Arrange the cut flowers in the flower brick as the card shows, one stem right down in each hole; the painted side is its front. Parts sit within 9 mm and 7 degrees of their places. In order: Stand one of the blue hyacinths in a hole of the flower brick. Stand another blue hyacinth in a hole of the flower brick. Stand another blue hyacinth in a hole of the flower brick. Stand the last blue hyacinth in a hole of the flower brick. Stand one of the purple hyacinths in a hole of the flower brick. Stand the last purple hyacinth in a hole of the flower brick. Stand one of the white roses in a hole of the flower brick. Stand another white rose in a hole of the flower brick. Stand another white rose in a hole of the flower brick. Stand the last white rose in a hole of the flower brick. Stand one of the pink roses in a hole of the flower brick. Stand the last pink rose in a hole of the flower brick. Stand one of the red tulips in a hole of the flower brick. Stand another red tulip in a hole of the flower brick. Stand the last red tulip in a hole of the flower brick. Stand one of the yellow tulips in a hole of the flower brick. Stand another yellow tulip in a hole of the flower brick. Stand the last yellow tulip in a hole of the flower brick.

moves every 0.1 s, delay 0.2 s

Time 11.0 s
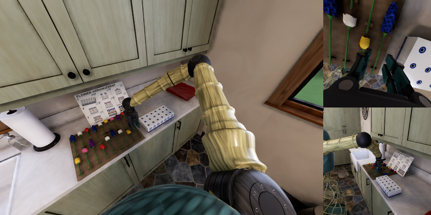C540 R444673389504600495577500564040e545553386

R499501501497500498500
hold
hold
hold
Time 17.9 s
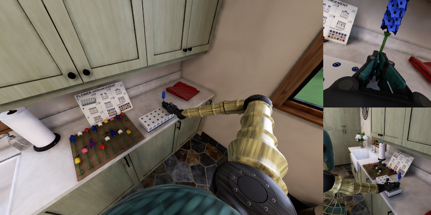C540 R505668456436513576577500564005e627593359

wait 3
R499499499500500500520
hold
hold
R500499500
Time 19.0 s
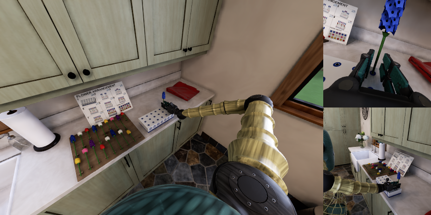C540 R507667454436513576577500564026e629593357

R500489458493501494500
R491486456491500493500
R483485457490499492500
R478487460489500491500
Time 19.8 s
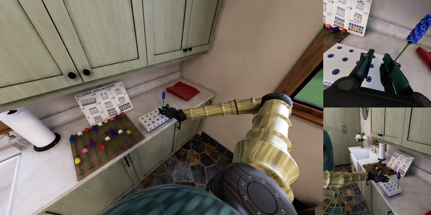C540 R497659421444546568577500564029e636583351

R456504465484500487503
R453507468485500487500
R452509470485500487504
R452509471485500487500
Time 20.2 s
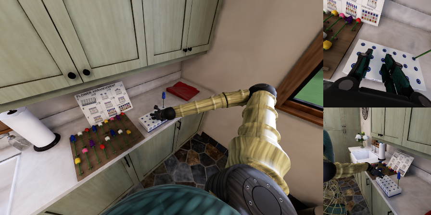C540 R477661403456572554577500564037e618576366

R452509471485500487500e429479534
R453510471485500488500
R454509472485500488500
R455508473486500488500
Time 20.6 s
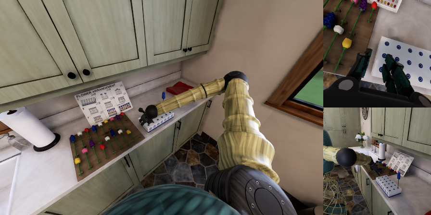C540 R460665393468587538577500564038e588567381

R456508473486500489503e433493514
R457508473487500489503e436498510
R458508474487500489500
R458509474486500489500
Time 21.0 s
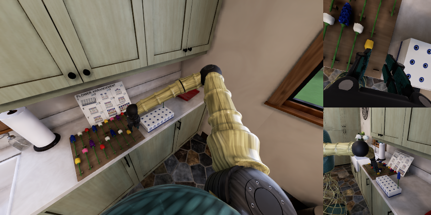C540 R441669381485597519577500563041e558563387

R458508474486500490500
R461507475488500490500
R465506477489500491500e452516497
R474504483492500494500e466515497
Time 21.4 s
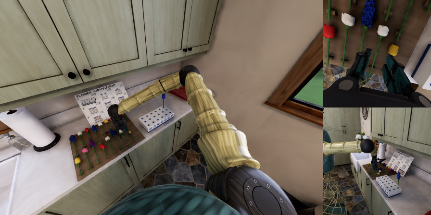C540 R423673369501600499577500563041e531566388

R485504490495500496500e478507497
R493501495e488502498
R498500498499499500500
hold
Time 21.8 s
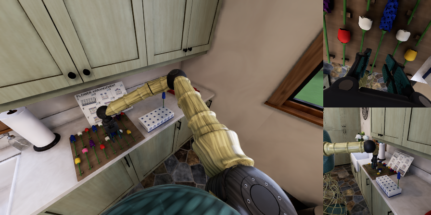C540 R415674364508599490577500564041e520570386

R500500500500500500500
R500501500500501500481
R500506500500500500500
R500513501
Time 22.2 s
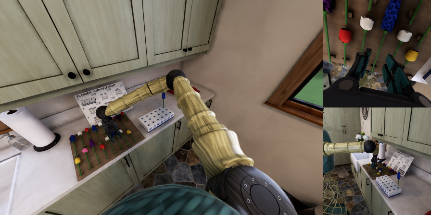C540 R415674364508599490577500564027e520570386

R499518501
R499521501
R500518500
R500513500
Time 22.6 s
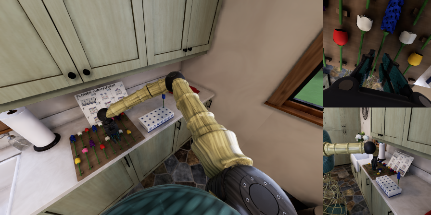C540 R414681365509599490577500564022e518574386

R500506500
hold
hold
R500500500500500500478
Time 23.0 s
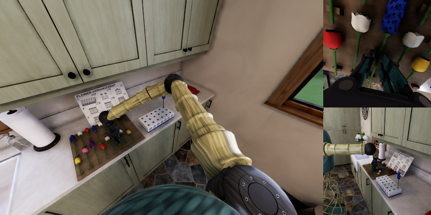C540 R414685365508599490577500564022e517576386

hold
hold
R500500499
R500499499
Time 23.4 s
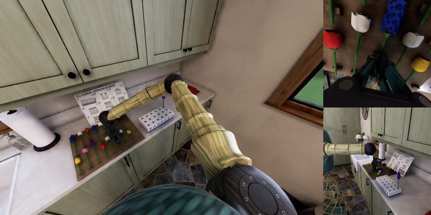C540 R414685365508599490577500564005e518576386

R500496499501500500500
R500489499503500502500
R500476499508500507500
R501466498512500510500e519472501
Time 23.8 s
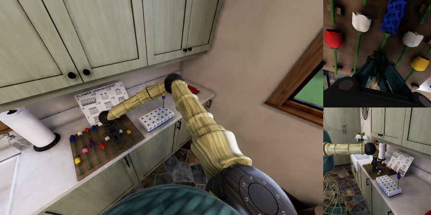C540 R415682364506600493577500564005e518574386

R503466497513500511500e519473500
R503474497511500509500e516479500
R501487498
R499498499501500501500
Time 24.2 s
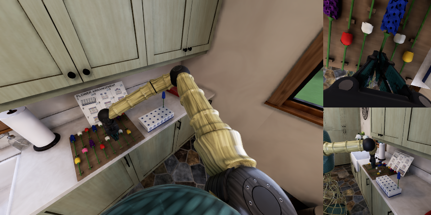C540 R415669364491599511577500564005e526563387

R499501500
hold
hold
hold
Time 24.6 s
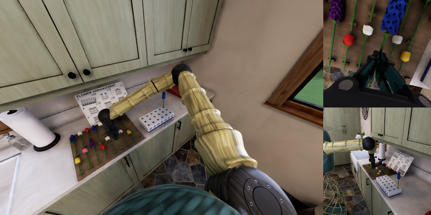C540 R415669363491599511577500564005e527562386

R500501500
hold
hold
hold
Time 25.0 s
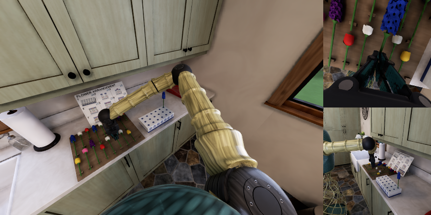C540 R415669364491599510577500564005e527563387

R504497505502500501500
R510495511504500503500
R518491521507500506500
R526488530509500508500
R532486536511500509500
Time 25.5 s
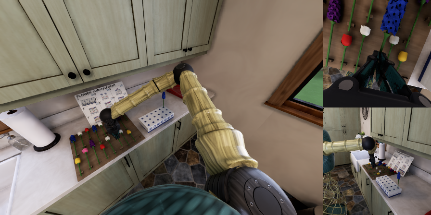C540 R419668367488598515577500564005e534560387

R534486537512500510500e558499499
R534486537513500510500
R535487537513500510500
R535487537513500511500
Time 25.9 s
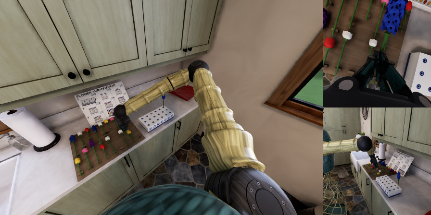C540 R432662383474592530577500564005e558559387

R536488537513500511500
R537488537514500511500
R536489537514500511500
R536491537513500511500
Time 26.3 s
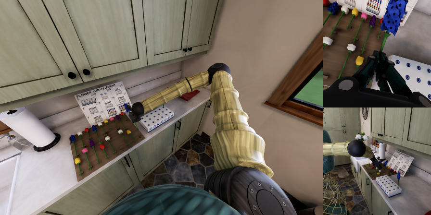C540 R450656402459577549577500564005e584563382

R537492537513500511500
R538493537514501511500
R538494537515501512500
R537496538515500512500
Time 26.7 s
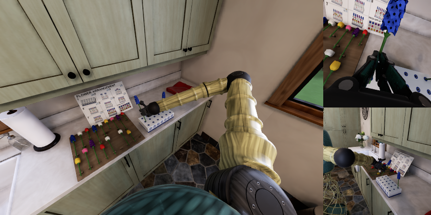C540 R464652416449560561577500564005e607572373

R537498538514500512500
R537500537514500512500
R537502535514500511500
R533503532512500510500
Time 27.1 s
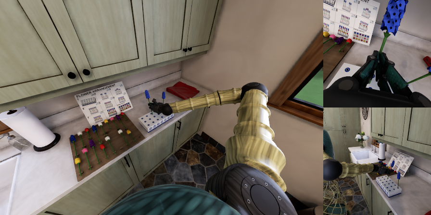C540 R480650433441537572577500564005e623583362

R527504527510500508500
R519504519507500505500
R511503511504500503500
R505500505502501502500
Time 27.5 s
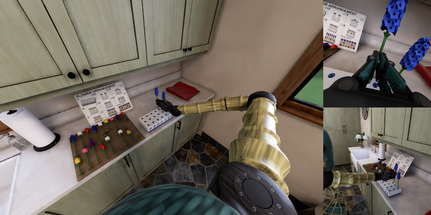C540 R494652446437516576577500564005e629589357

hold
hold
hold
R499500499
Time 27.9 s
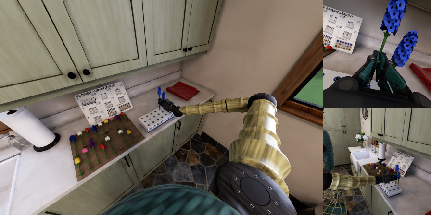C540 R496652448437513577577500564005e629590357

hold
R498500499
hold
hold
hold
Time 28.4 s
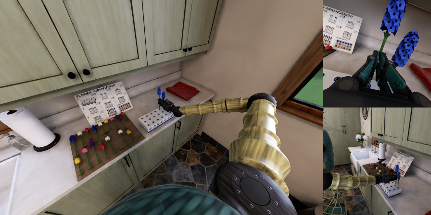C540 R496653448437513577577500563005e629590358

R500503498
R500507498
R500512499
R500515499
R500519499e496511502
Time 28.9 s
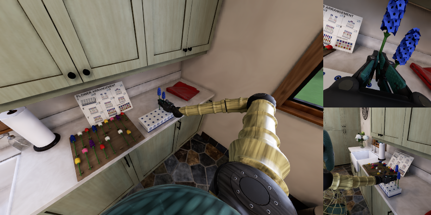C540 R496655447437513577577500563005e628591358

R500521500e495511503
R500520499
R499516500
R499509499
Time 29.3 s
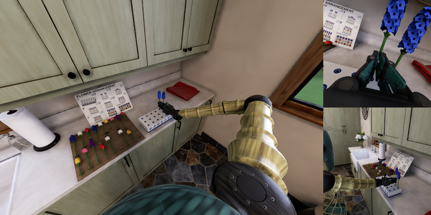C540 R496663447437513577577500564005e626594359

hold
hold
hold
hold
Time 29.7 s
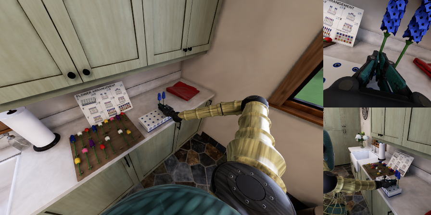C540 R496667447437513577577500563005e625595360

hold
R500499500
hold
hold
hold
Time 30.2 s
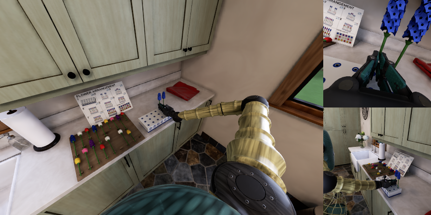C540 R496667447437513577577500563005e625595360

R499499500500500500520
hold
hold
hold
R500500499
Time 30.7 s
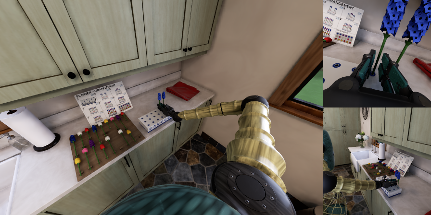C540 R496666448437513577577500563026e625595360

hold
R502500496
R506499491
R508497481499500499500
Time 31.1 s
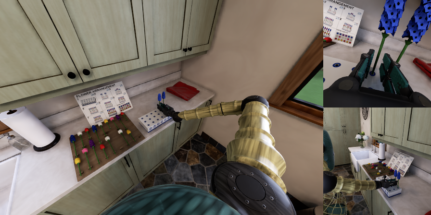C540 R496667447437513577577500563026e625595360

R507493468497500497500
R497489459495499496500
R483486457492499494500
R470487460490500492504
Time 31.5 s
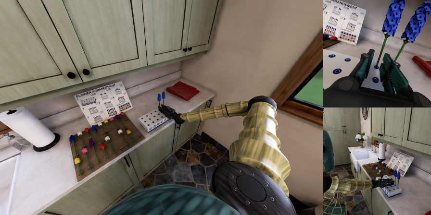C540 R497664432437521575577500564026e631592355

R460491466489500491500
R454496470488500490507
R452499474488500490500
R450500477489500490508
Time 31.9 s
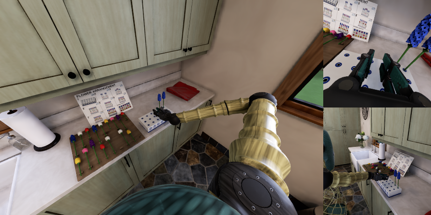C540 R483660419441538571577500564029e625587361

R449502478489500490500e448487534
R448502479488500490503e444487532
R449503479488500490500
R450503481488500490500
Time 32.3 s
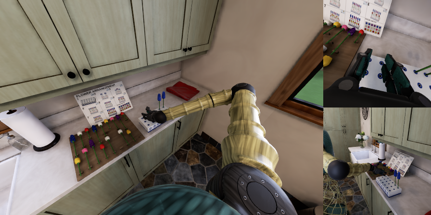C540 R462661409448558563577500564041e603582375

R453505481488500490500
R454504482488500490500
R454505482488500490500
R454505483488500490500
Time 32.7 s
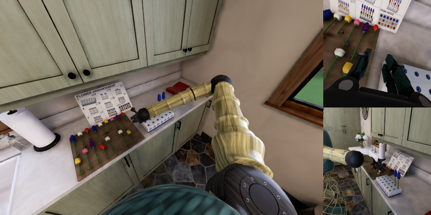C540 R441664401458575551577500564041e576575385

R454505483487500490500
R453505483487500490500
R454505483488500490500e440498501
R455506483488500490500
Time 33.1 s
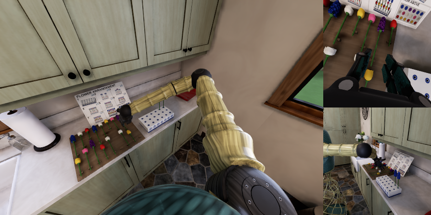C540 R420667394470589536577500564041e547568388

R455507483487500490500
R454506483487500490500
R454507483488500490500
R454506483488500490500
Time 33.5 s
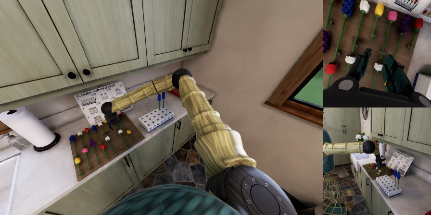C540 R398670386487598515577500564041e521570387

R454506483488500490500e442522484
R457506484489500491500e444524482
R461506486490500492500
R469504489492500493500
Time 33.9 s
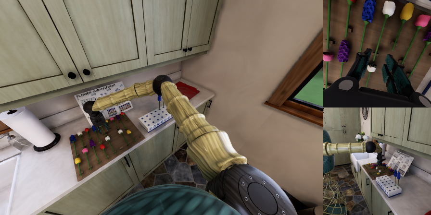C540 R381673379501600499577500564041e496580380

R480504491495500496500
R489501496498500498500
hold
hold
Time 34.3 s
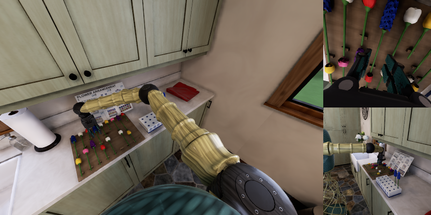C540 R371676376509599490577500564041e482585373

R500499500
hold
R500503500500500500482
R500511500
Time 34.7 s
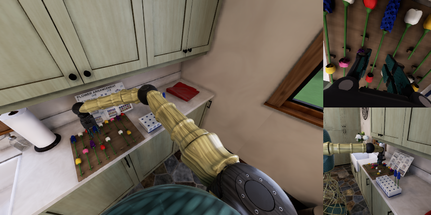C540 R371676376509599490577500564041e482585373

R499518500
R499522499
R499520499
R500515500
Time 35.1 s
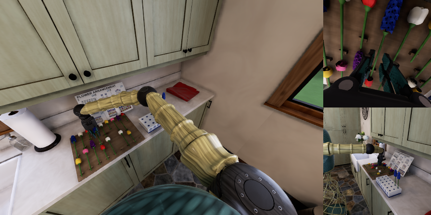C540 R371684375509599490577500564023e480589372

R501509501
hold
hold
R499499499500499500478
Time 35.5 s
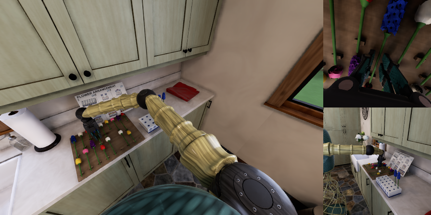C540 R371687376509599490577500564023e480592371

hold
hold
hold
hold
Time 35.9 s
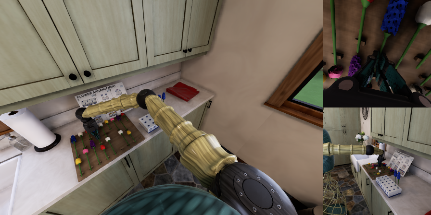C540 R370687376509599490576500565005e479592371

R500497500500500501500
R500492499502500502500
R501480499506500505500
R502468498511500509500
R502464498513500511500
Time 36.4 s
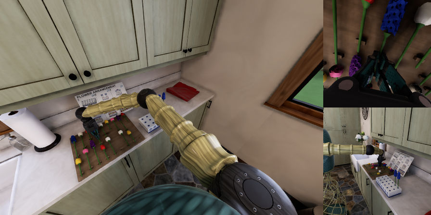C540 R370685375506600492576500565005e482588373

R503470497511500510500
R502484498506500506500
R500495499502500502500
hold
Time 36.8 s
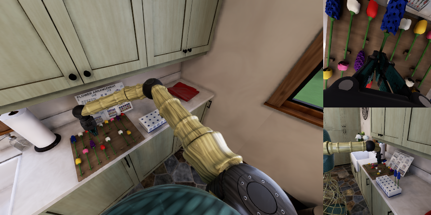C540 R371671375492599510576500565005e490576378

hold
hold
hold
hold
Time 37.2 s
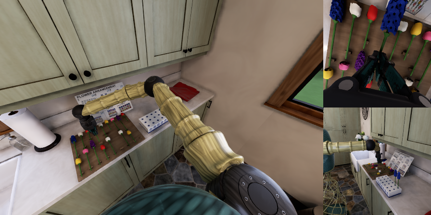C540 R371671375491599510576500564005e491575377

R500501501
hold
hold
hold
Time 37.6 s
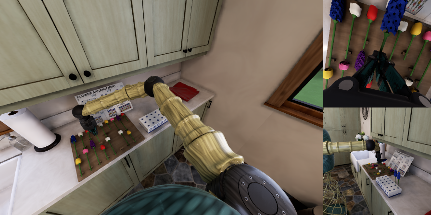C540 R371671375491599510576500564005e491576377

R505497502502500502500
R512494506504500503500
R523488513507500506500
R531484518510500508500e542483514
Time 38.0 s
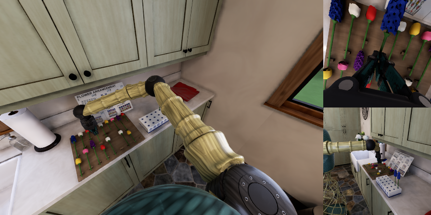C540 R374670376489598513577500564005e494574379

R538482521512500510500
R541482522513500511500
R542483523513500511500
R543484522513500511500
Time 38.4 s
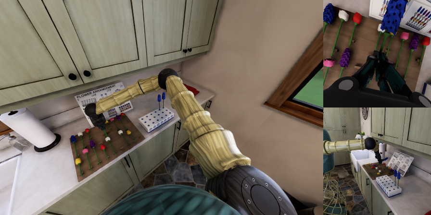C540 R389663385474592530577500564005e515565385

R544486522513500511500e558499507
R544487523513500511500e560505505
R544490524513500510500e558509502
R544492523513500510500e561514500
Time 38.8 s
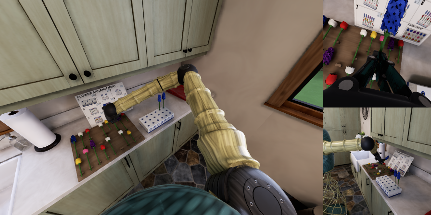C540 R408656395460578547576501565005e541564388

R544494523514501511500
R544495523514501511500
R544498522513500511500
R543499522513500511500
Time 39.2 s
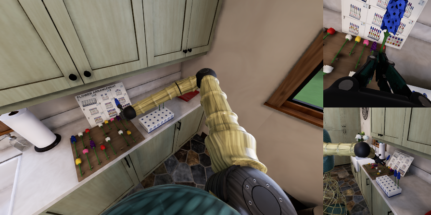C540 R428653405449560561577500564005e567571387

R543500521513500510500
R542501520513500510500
R543503520513500510500
R542504520513500510500
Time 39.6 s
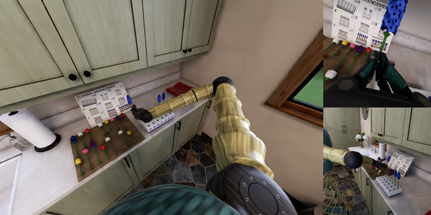C540 R446652414441539570577500564005e591581380

R538504518512500510500
R533505515510500508500
R523504511507500506500
R514503507504500504500
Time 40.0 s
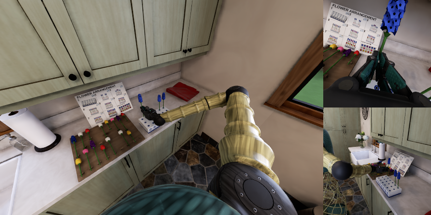C540 R463654422437518575576500565005e607590372

R506502503502501501500
hold
hold
hold
